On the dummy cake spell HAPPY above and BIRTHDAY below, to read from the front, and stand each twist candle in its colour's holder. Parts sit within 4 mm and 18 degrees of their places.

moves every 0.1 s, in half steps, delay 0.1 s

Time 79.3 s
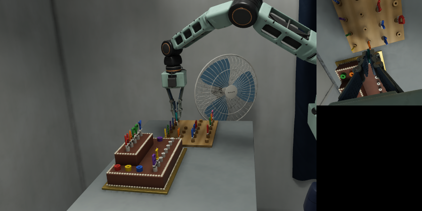C516 R510602564500600501596500473006e569501507

R470498401
R470498401
R472500401
R472500399
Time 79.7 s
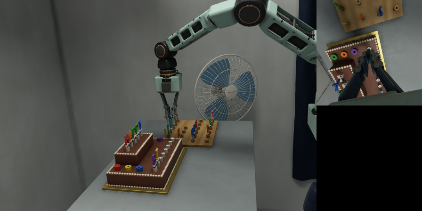C516 R504601542500600500596500473006e570500495

R470498401
R470498399
R472498401
R474500409e501514453
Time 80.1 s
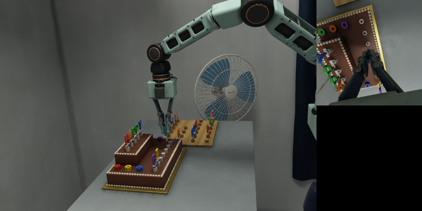C516 R496601518500600500596500473006e571500482

R475502419
R479508432
R486512448
R491518471
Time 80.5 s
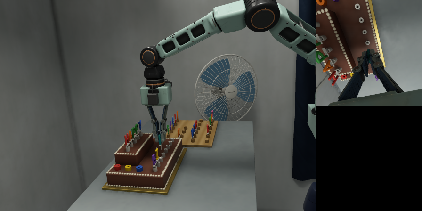C516 R492602504500600501596500473006e571503476

R496520488
R500514498
hold
hold
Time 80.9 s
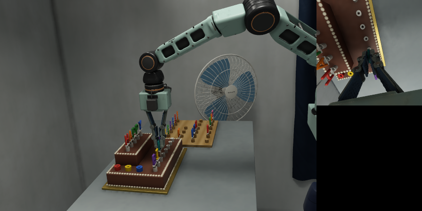C516 R492605501500600500596500473006e570505474

R500500500
R500504500
R498506500
R498508500
R500510500
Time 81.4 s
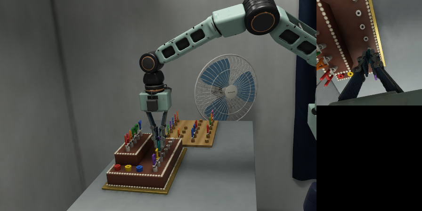C516 R491606501500600500596500473006e569506474

R500512500
R500512500
R500512500
R500512500
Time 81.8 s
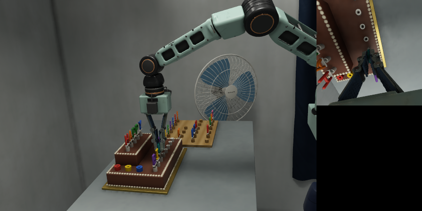C516 R491608501500600500596500473006e569506474

R500514500
R500514500
hold
hold
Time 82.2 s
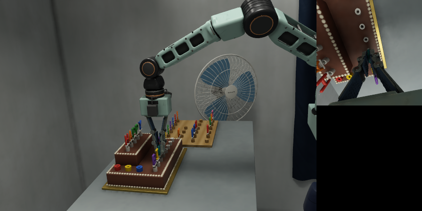C516 R491610501500600500596500473006e568507474

R500500500
hold
hold
hold
R500500500500500500518
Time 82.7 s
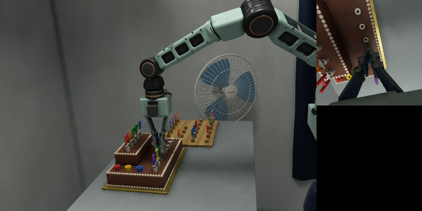C516 R491610501500600500596500473006e568507474

hold
hold
hold
R500498500
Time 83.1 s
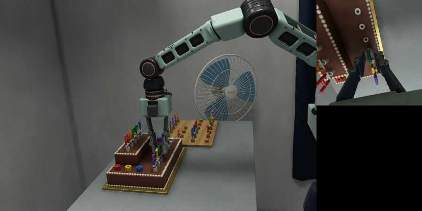C516 R491610501500600500596500473024e568507474

R500480500
R503454504
R511432520
R525422545
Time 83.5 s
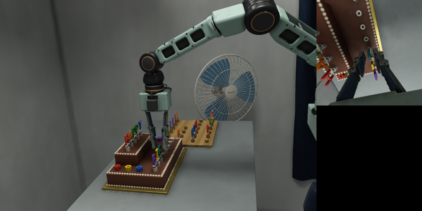C516 R492604501500600500596500473024e570505474

R537442571
R548470590
R552496597
R552508597
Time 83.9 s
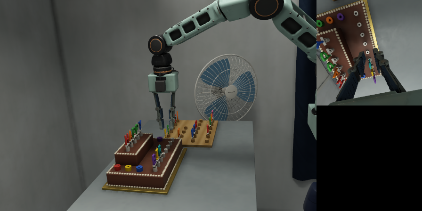C516 R502594520499600500596500473024e576494482

R552512597e505488532
R553512595
R553512595
R552514599
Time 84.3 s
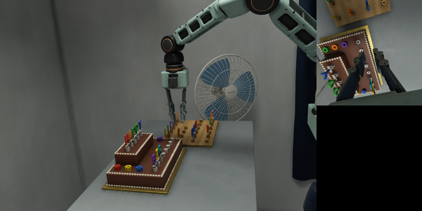C516 R512596538500600500596500473024e577492488

R552514599
R554514597
R553512595
R552512597502500500500
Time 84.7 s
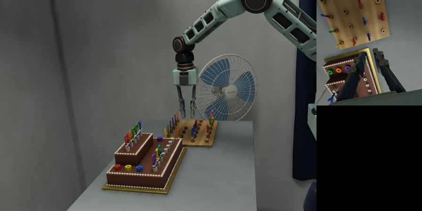C516 R525599562500600500596500473024e577491502

R552514599
R551514595
R551514595e494518554
R554512597
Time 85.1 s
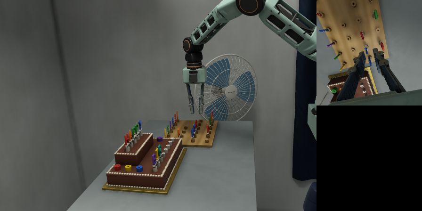C516 R535602581500600500596500473024e577492512

R551512595
R552512597
R554514599
R551514595
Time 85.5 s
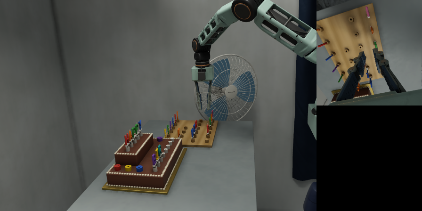C516 R547605602500600500596500473024e577497526

R546514586
R542516576
R531518554
R517522534
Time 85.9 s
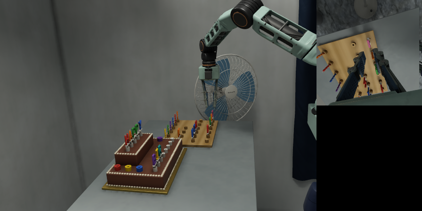C516 R558609621500600500596500473024e580505543

R506516515
hold
hold
hold
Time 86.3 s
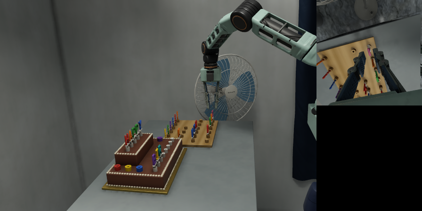C516 R559611623500600500596500473024e580507545

R500524500
R500548500
R500552500
R500536500e491520505
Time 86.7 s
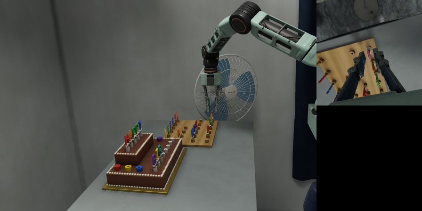C516 R559617623500600500596500473024e579509546

R500520500e492514501
R500510500
hold
hold
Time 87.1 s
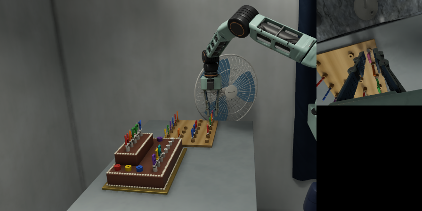C516 R559621623500600500596500473024e578512547

R500500500500500500476
hold
hold
hold
hold
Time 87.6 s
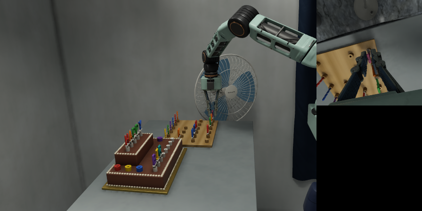C516 R559621623500600500596500473007e578512547

hold
R500496500
R500478500
R498458498
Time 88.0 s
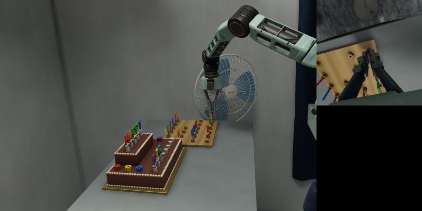C516 R559621623500600500596500473006e578512547

R494432489
R486420476
R473424454
R461444429
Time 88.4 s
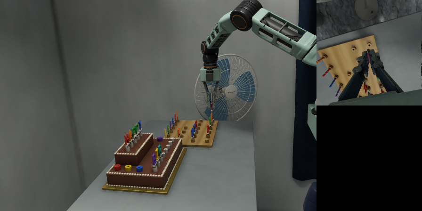C516 R557608621500600501596501473006e580504542

R452466416
R450484411e488474433
R449494409e488480435
R447496407e490482437
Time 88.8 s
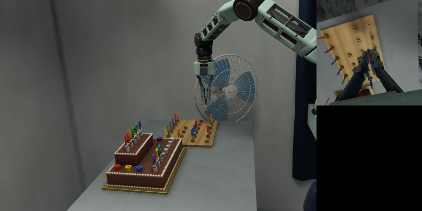C516 R548599604500600501596500473006e579496528

R447496405e492484438
R447496407e495486442
R449498409e498490446
R449496409e498494446
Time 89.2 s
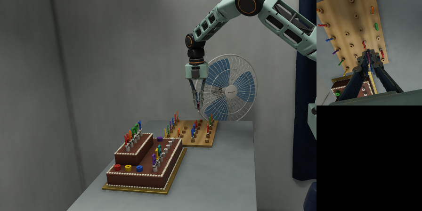C516 R534598581500600501596500473006e577492511

R449496407
R449496409
R447496409
R447496407
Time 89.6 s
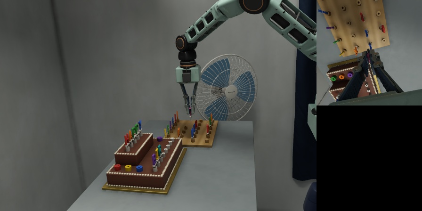C516 R523597561500600501596500473006e577491500

R447498405
R447498407
R447498407
R449496407
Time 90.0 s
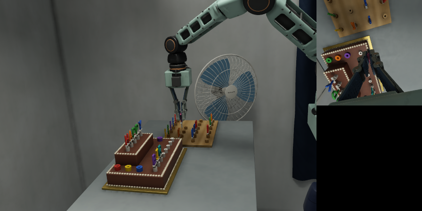C516 R513597543500600501596500473006e576492492

R447496407e491518455
R450498411
R452506414
R458514428
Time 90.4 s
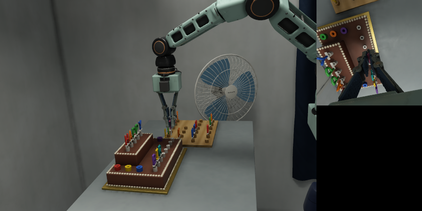C516 R501596523500600501596500473006e574496483

R467526444
R478536463
R491536483
R497526494
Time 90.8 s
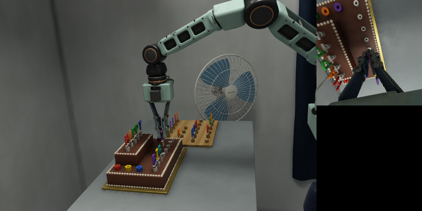C516 R494601510500600501596500473006e571502478

R500514500
hold
hold
R500500500
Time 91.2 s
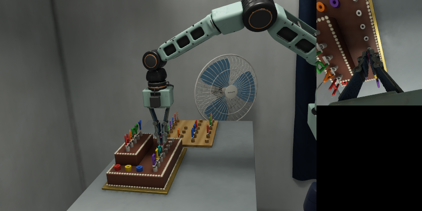C516 R494605509500600500596500473006e570503478

hold
R500504500
R500506500
R500510500
R500512500
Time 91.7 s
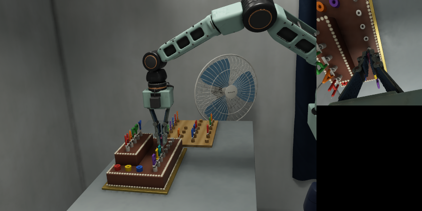C516 R494606509500600500596500473006e570503478

R500512500
R500510500
R500510500
R500514500
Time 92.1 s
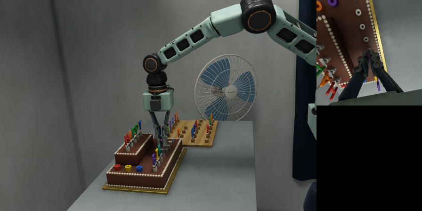C516 R494608510500600500596500473006e569504478

R500514500
R500512500
R500508500
hold
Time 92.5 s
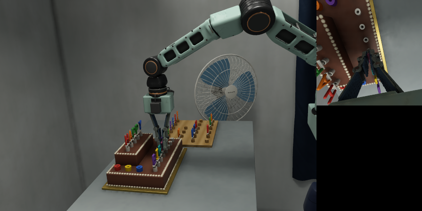C516 R494610510500600500596500473006e568505478

hold
R500500500
hold
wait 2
R500500500500500500518
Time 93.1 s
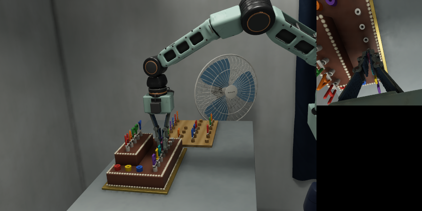C516 R494610510500600500596500473006e568505478

hold
hold
hold
R498492500
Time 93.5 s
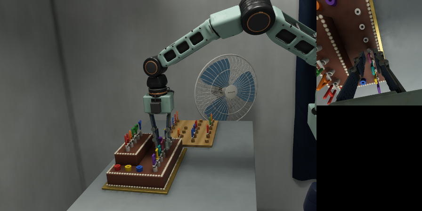C516 R494610510500600500596500473024e568505478

R500470500
R503444506
R509424517
R518426538
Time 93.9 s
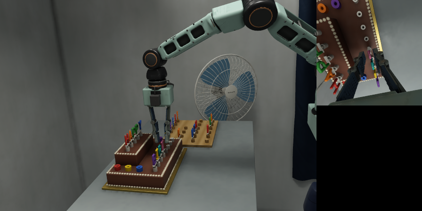C516 R495600511500600500596501473024e572500479

R530448564
R541476583
R543500591
R542514589
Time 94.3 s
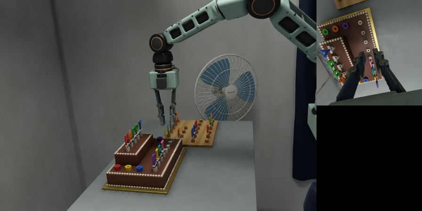C516 R501593525499600500596501473024e575495484

R544520590
R544522590e495500535
R544522590
R542522589
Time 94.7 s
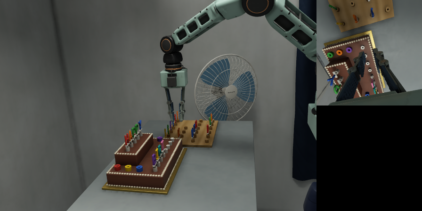C516 R511597544500600500596500473024e575493493

R545522592
R544522590
R544522588
R544520586
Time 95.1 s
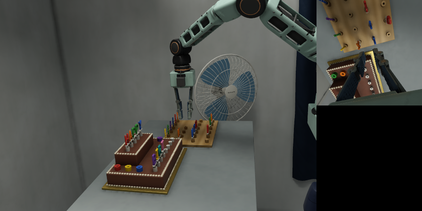C516 R521602564500600500596500473024e574494503

R542520587
R540520585
R536522573e493522544
R527522556
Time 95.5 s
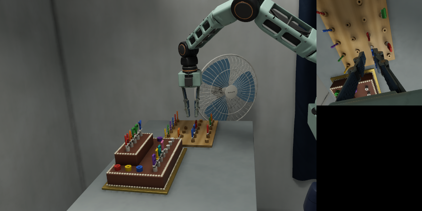C516 R531607584500600500596500473024e573498517

R518524536
R509520521
hold
R500502500
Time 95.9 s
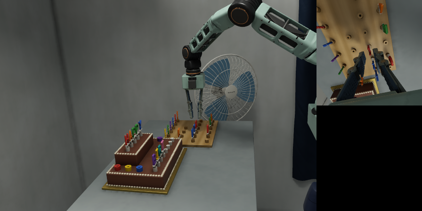C516 R534611590500600500596500473024e572501521

hold
hold
R500524500
R500546500
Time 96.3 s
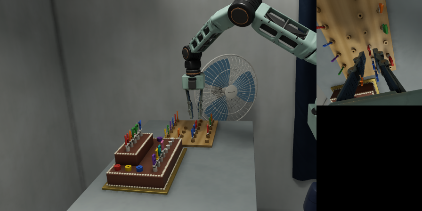C516 R533611590500600501596500473024e572501521

R500548500
R500534500
R500520500
R500510500
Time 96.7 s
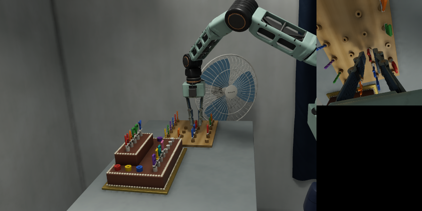C516 R534620590500600500596500473024e570505523

R500504500
hold
hold
R500500500500500500476
hold
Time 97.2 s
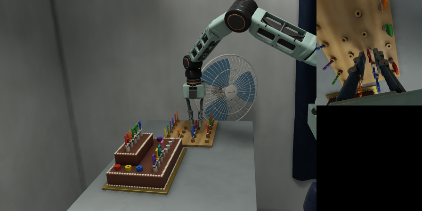C516 R534621590500600500596500473024e570505523

hold
hold
hold
hold
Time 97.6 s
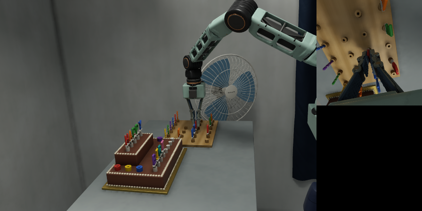C516 R534621590500600500596500473006e570505523

R500496500
R500478500
R498456498
R486434486
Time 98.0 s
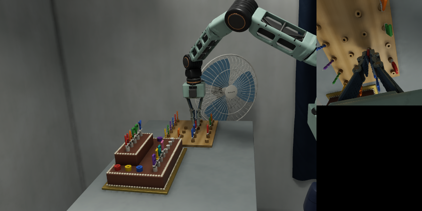C516 R534619590500600500596500473006e570504523

R469424470
R450434449
R437458431
R426478418
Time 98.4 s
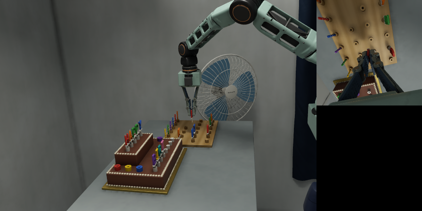C516 R525604582500600501596500473006e572498514

R432492414e482510450
R437498409
R441498408
R448498401
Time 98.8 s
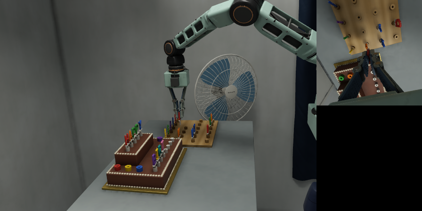C516 R512602565500600501596500473006e570500506

R454498402
R459498395
R465498394
R474498399
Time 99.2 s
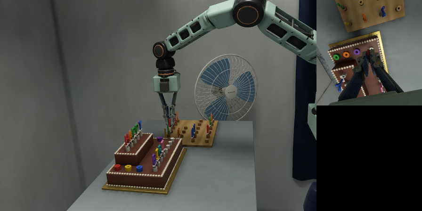C516 R502601543500600501596500473006e569500495

R479500406e504504449
R486506421
R491512441
R494518464
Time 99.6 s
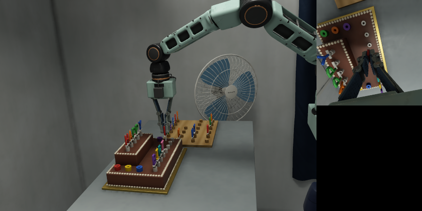C516 R497601523500600501596500473006e570501484

R498522486
R499516496
hold
hold
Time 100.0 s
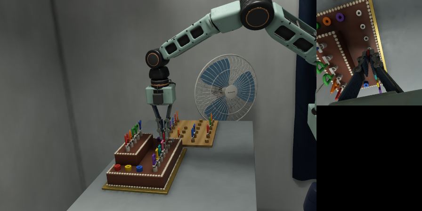C516 R496605518500600500596500473006e570502482

hold
R500502500
R500506500
R500510500
R500512500
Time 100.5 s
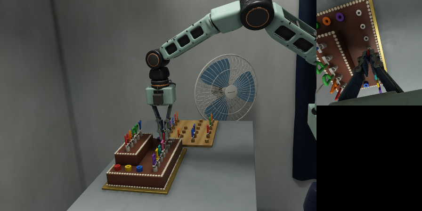C516 R496606518500600500596500473006e569503482

R500512500
R500510500
R500512500
R500512500
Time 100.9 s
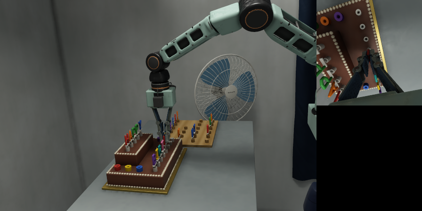C516 R496608518500600500596500473006e569503482

R500512500
R500512500
hold
R500506500
